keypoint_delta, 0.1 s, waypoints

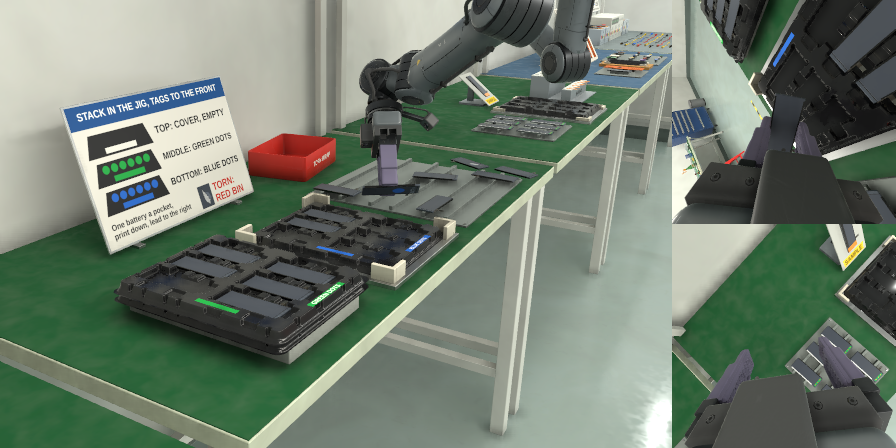R 409 254 2142, -16 88 44, 93 -2 37, 94. L 96 379 1198, 3 76 -65, -1 65 76, 37. Base. Camera 481, 0 36 93, 100 -1 0

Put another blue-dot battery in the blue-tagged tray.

R499499500501500501502499500 L484499442509482473491490495 B500500500
